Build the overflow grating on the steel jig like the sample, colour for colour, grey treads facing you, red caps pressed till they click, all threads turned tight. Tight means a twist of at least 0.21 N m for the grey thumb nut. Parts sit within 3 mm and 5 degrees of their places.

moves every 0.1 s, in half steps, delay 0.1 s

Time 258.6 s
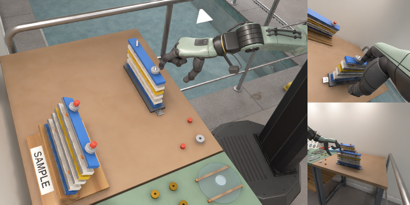C549 R533672430466594506408465518049t519509649i518600649m508552589r486549579e657644461

R459506471i502502501
R455502499i501505501
R468498526i500505500
R482498539i499505499
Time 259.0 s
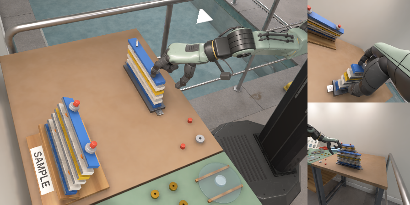C549 R524673425466594506407466516048t519509649i521600651m508552589r486549579e650644457

R484498529i498504499
R483500515i497501499
R489500504i499500500
R496500501i500499500
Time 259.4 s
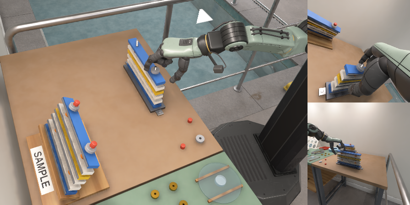C549 R520672430466594506407466515051t519509649i519605650m508552589r486549579e648644457

hold
hold
hold
hold
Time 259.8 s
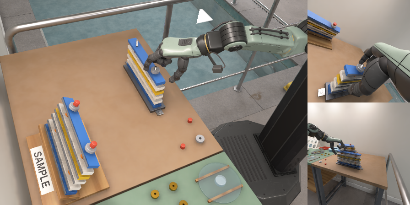C549 R520672430466594506407466516050t519509649i519604650m508552589r486549579e647644457

R511500498
R520500500
R526500513
R530500524
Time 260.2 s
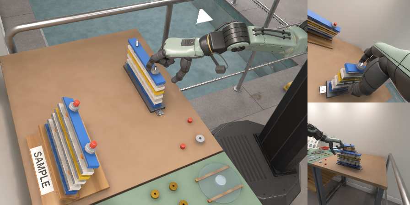C549 R523672430466594506407466516051t519509649i520606650m508552589r486549579e649644457

R537500518
R543500499i500493501
R538500475i501491501
R523500458i503490501
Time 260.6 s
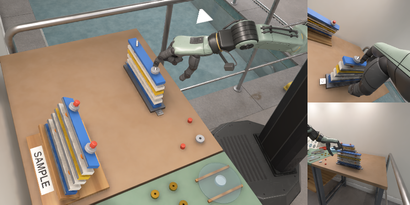C549 R530672433466594506407466517052t519509649i517608649m508552589r486549579e656644460

R497500453i503493501
R473504452
R460504478i501502500
R456500503i500505500
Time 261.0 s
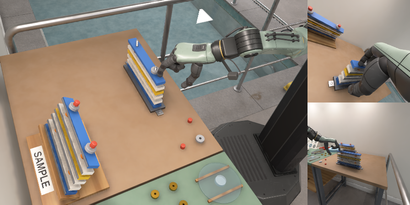C549 R529673424466594506408465516047t519509649i520598651m508552589r486549579e654644459

R468498526i499505499
R484498540i499506499
R503500544i498505499
R525498540i497501500
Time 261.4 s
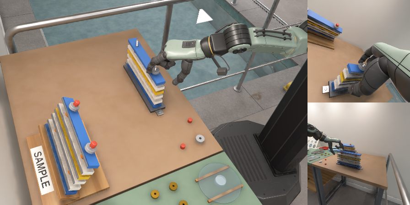C549 R523673429467594506407466515051t519509649i521606650m508552589r486549579e649644457

R540498523i497497500
R547500501i498494501
R537502477i500492501
R521500459i502491501
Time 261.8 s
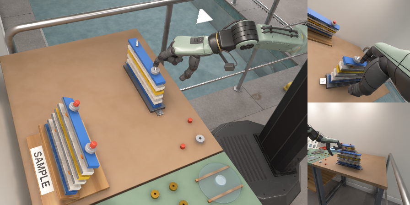C549 R530672433466594506407466516053t519509649i517610649m508552589r486549579e656644460

R498500451i503492501
R476502448i503495500
R459506471i502502500
R455502499i501505500
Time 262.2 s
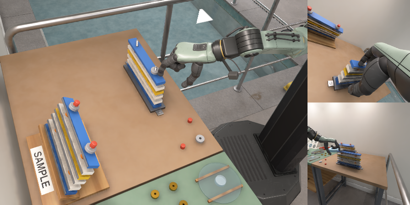C549 R529672424466594506408465516047t519509649i520597650m508552589r486549579e654644459

R468500528i500505500
R483498541i499505500
R505498544i498504500
R525500538
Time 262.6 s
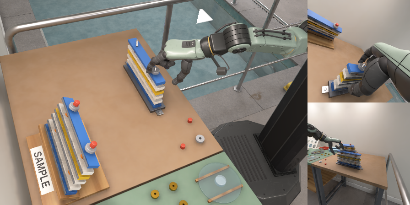C549 R523672429466594506407466515051t519509649i521606650m508552589r486549579e649644457

R539500518i498497500
R546500503i499494500
R538500504i500492500
R525500507i502491500
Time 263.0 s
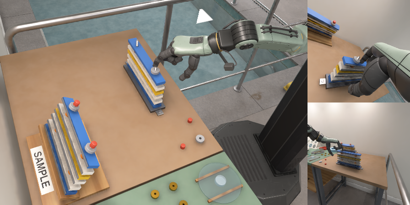C549 R529672433466594506407466516053t519509649i517610649m508552589r486549579e656644460

R511500506i501496500
Ri501500500
R500500502i501502500
hold
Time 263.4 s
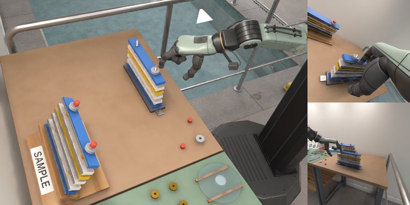C549 R532672434466594506407466516049t519509649i519602650m508552589r486549579e660644461

R500498500t500502499i500497497
R500488500t500506494i500493491
R500478500500496500500t501510486i501491486
R494476499501480496500t502511482i502491485
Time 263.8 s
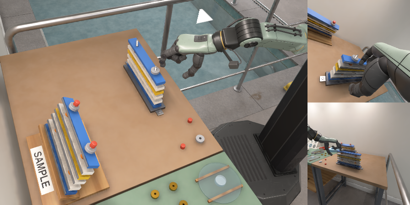C549 R532671434466594505407466515042t520514645i520596643m508552589r486549579e659644461

R490478500499466494500t502508486i501496492
R487484502499460494500i501496495
R486494499501458494500t501503498i500501501
R486498499502456492500t500504499i500498500m500500499r500500499
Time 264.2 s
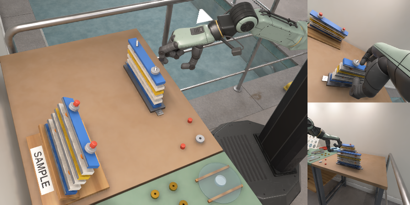C549 R530667434470595498405470491028t522524629i522589631m508552589r486549579e658644460

R486500499502454492500t499500500i500499499m500500501r500500501
R484500499502452492500t499497502i500501500
R482502498502448492500t500501500i500498498m500500499r501500500
R480502498504442491500t501501499i500499499m499500500r500499500
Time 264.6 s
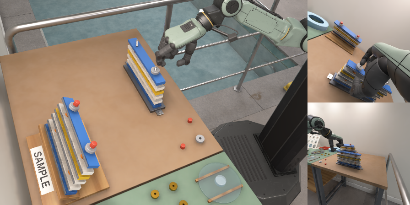C549 R527667433478597490413476457028t521524630i522589631m508552590r486549580e648644459

R478502498506434489500t501502499i500500499
R476502497508428489500i500499500m500500501
R476502495510426492500t500502500i500498500m501500500
R477502493512424492500t500504499i501495499m501500497r500501497
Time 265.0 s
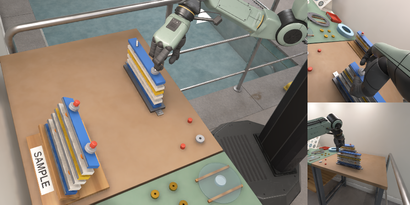C549 R523668432490599487444484419025t522526629i522588630m508552590r486548580e627640461

R477500493512424492500t500499500i500499500m500501500r500501500
R477500493513424495500t500498500m500500501r500500501
R479502492513424497500
R481504492513432498500
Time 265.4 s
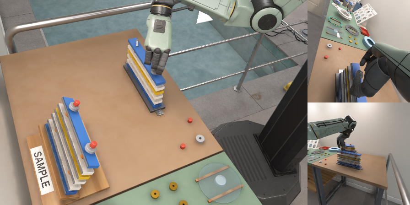C549 R518668431499600493498493400024t522526628i522586630m508553589r486548580e602630462

R483508492510442500500i500501500
R491514494508460502500
R496520499504480501500
R500520500502494500500
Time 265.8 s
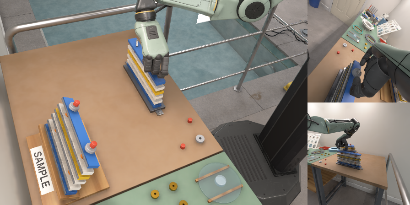C549 R515670430500600499534499406025t522526628i522587630m508552590r486548580e586618459

R500516500
R500510500
hold
hold
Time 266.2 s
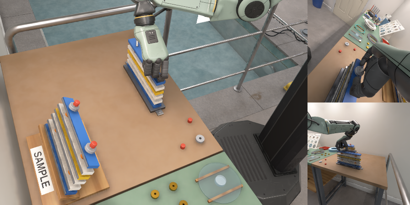C549 R515674431500600500537500407025t522526628i522587630m508552590r486548580e585618458

hold
Rt500503500i500497500
R498498500t500505500i500495500
R498500500
Ri501495500
Rt500502500i501495500
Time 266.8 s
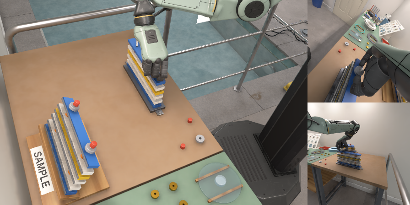C549 R515674430500600500536500407019t522530628i523582630m508552590r486548580e585617458

Ri501495500
Rt500502500i500495500
Rt500503500i500501500
Rt500499500i500499500
Rt501507498i502492497m500500498r500500498
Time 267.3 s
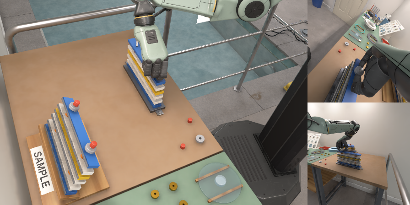C549 R515674430500600500536500407014t522533629i523579631m508552590r486548580e585617458

Rt502514495i503484493m500499496r500500496
Rt502520491i504480489
R500500502t502519492i503481490m500500496r500500496
Rt502520492i503480490m500500496r500500497
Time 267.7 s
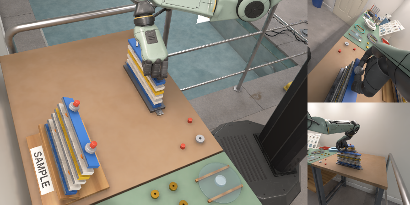C549 R515674430500600500536500407010t522535628i525576630m508551586r486548576e585617458

R500498502500502500500m500500496r500500497
R500500502500520500500m500500496r500501497
R502500502500542500500t504519491m500500496r500501497
R504500503500564500500
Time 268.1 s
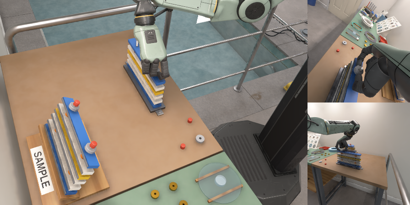C549 R515674430500600500526500404009t520536628i532575630m508552581r486549572e586619459

R504500503500580500500t506519491m500501497r500501497
R504500503500586502500
R504500503500586502500
R504500501500582502500t508519491i496480489m500501498r500502498
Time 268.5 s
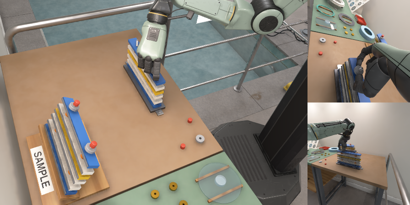C549 R515674431500600500468501405009t519536628i532575630m508553577r486550569e602630460

R504500501500578502500
R504500499500576500500t509519491i493480489m500501499
R505500497500572502500
R502500498502568502500
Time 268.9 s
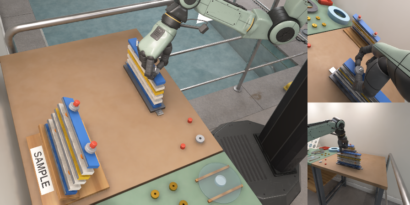C549 R516674432501600500421501439009t521536628i531575630m508554576r486552567e617637458

R499500504502568500500t506519490i500480489
R499500506500566500500i502481490
R501500504500564502500t502515493i500484492m500500499
R502500502502564500500
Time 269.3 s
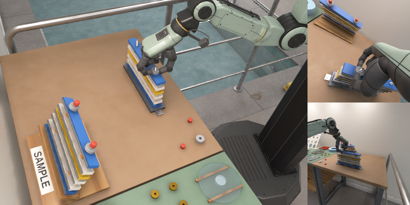C549 R516674431500600499401500485010t527536628i526575630m508554576r486552567e626640455

R504500503502558500500t501517493
R503498505502548500500t501519491i504482490
R503498507500530500500m500500501
Rt501519491
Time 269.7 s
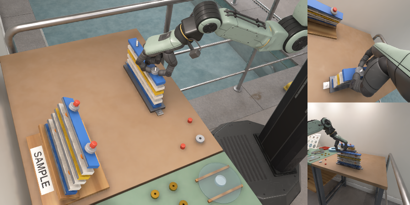C549 R516674431499600500403500524010t527536628i525575630m508554575r486552567e627640452

Ri501481490
hold
R501500504500502498500
R503498507500516498500
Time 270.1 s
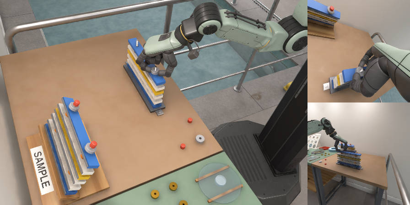C549 R516674431499600500404499526010t527535628i524575630m508554576r486552567e626640451

R505498507500532500500
R505500505500540500500
R505498505500538498500
R505498505500524498500
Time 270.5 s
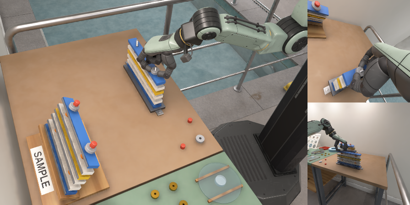C549 R516674431499600500412499547010t526536628i524575630m508554576r486552567e624639449

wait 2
Rt500515494i502486493
Rt500505498i501495498
Rt500499500i500499500
R505498507i501500500
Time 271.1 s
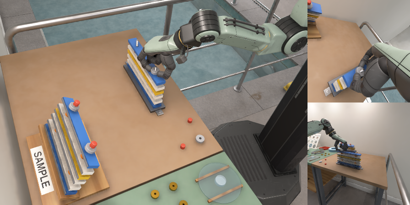C549 R516674431500600500415499553011t526535629i524576631m508554576r486552567e622638447

R503498505t500499499i500500499
Rt500499499i500500499
Rt499498499i499502499
Rt498493501i498507499m500499504r500498504
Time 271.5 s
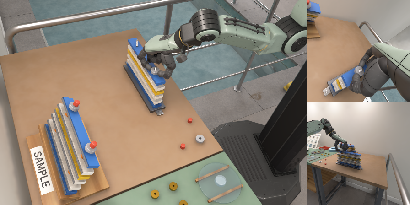C549 R516673432500600500416500554015t527533628i524578631m508554576r486552567e622638448

Rt496491500i498510499m500499507r500497507
Rt497494500i499507500m500500507r500497508
Rt498499500i500502501m500500507r500499507
Rm500500506r500500505
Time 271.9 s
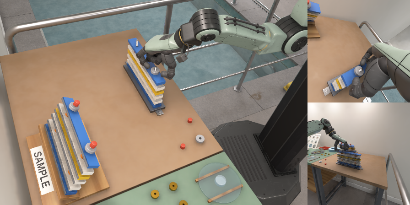C549 R516673432500600500416500554027t523524629i522587630m508553582r486549574e622638448

Rm500499505r500500504
hold
Rm500500502
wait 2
R500492498
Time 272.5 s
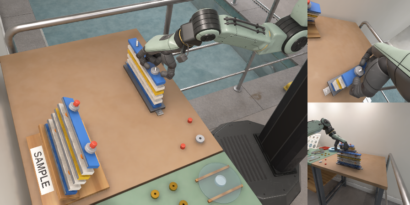C549 R516673432500600500416500553025t522526629i523587631m508553589r486548580e622638448

R500480498500498500500
R504466489498490502500
R509456477493482503500
R521460457489468504500
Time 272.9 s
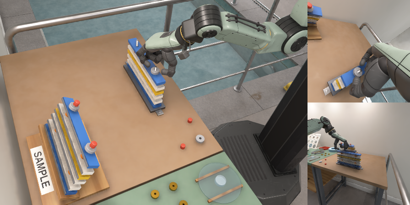C549 R517669430499600499414500551025t522526629i523587631m508553590r486548580e622638448

R536474442487458505500
R552502435485456505500
R563528433483456503500
R566550438485462503500
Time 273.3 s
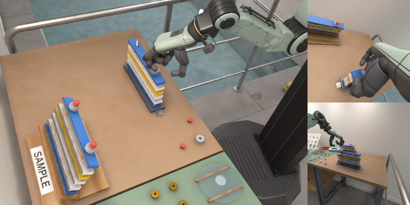C549 R524664418497599490403500525025t522526629i523587631m508553590r486548580e630641450

R566564444485470501500
R567572450486476499500
R564578454486478499500
R562582455486482499500
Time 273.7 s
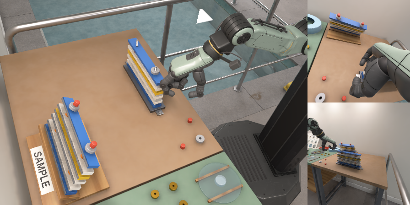C549 R538677405500598480400500500025t522526629i523586631m508553590r486548580e645643455

R559584459486484499500
R557582463486486499500
R550576467488488498500
R538560475490492498500
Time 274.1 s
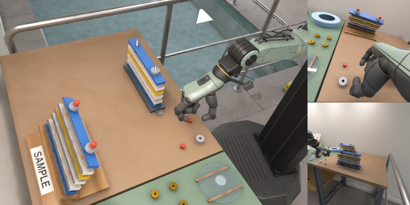C549 R551694395503596471401500487025t522526629i523586631m508553590r486548580e655644460

R526542485492496498500
R514522493
hold
R500502500
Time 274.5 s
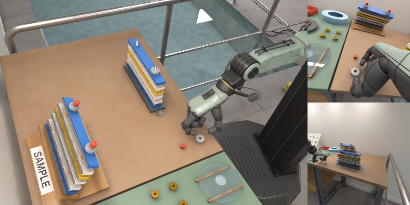C549 R557703391506594467401500483025t522526629i523586631m508553590r486548580e658644462

hold
hold
hold
R497506493
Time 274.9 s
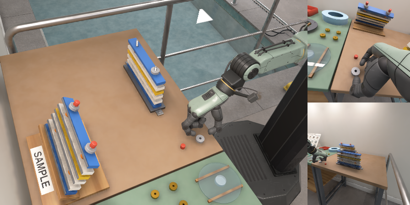C549 R557704391506594466401500483025t522526629i523586631m508553590r486548580e658644462

R495512487
R495520487
R496526489500498500500
R497522493
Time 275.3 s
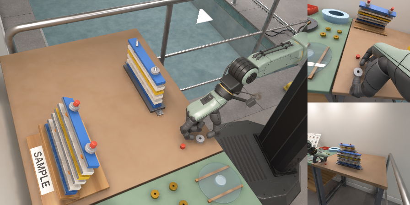C549 R556707389506594466401500483025t522526629i523586631m508553590r486548580e656644460

R498516498
R500508500
hold
Rt499500500i499501500
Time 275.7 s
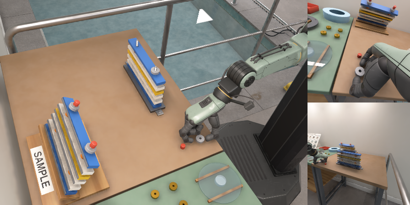C549 R556709388506594466402500482025t523526629i523586630m508553590r486548580e655644460

hold
Rt500502500i500499500
Rt500505500i501496500
hold
Ri500496501
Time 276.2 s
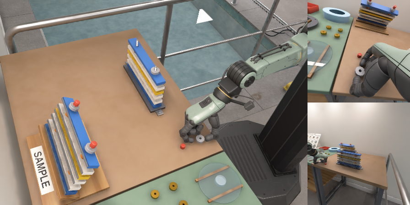C549 R556709388506594466402500482021t523528628i523584630m508553590r486548580e655644460

Ri500496501
Rt499502501i500496501
Rt499502500i500495500
Rt499503500i500495500
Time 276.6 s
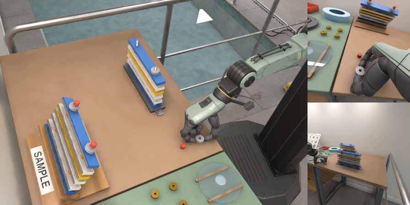C549 R556709388506594466402500482016t523531628i523579630m508553590r486548580e655644460

Rt499504500i500495500
Rt499501500i500499500
Rt500503499i501498498m500500497r500500498
Rt500505498i501496497m500499496r500500496
Ri501495498
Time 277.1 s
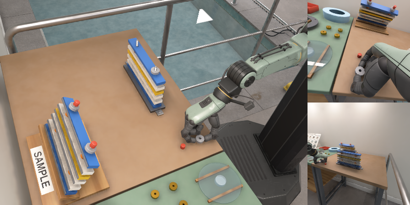C549 R556709388506594466402500482013t523532628i524577630m508553589r486548579e655644460

Rt500504499i501493498m500500496r500500496
Ri501494498m500500496r500500497
Rm500500496r500500497
Rm500500496r500501497
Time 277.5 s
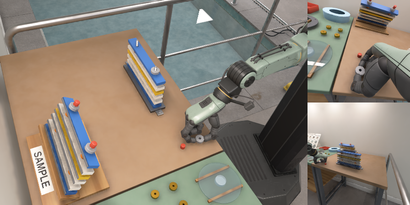C549 R556709388506594466402500482012t523534628i524577630m508552584r486549574e655644460

R500502500
R500494502m500500496r500501497
R496480507
R491458523t499502499i500495499m500501497r500501497
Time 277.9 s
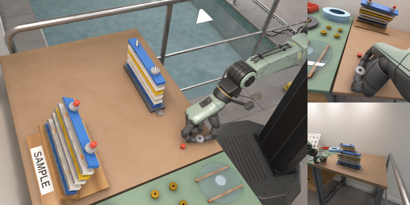C549 R556709388506594466402500482012t523534628i524577630m508552579r486550571e655644460

R485440542500498500500t499500499i500497499m500501499r500501499
R479428563500494500500i500496499m500501501r500501501
R472420578500494500500t500501499i501495498
R466418585500494500500t500503499
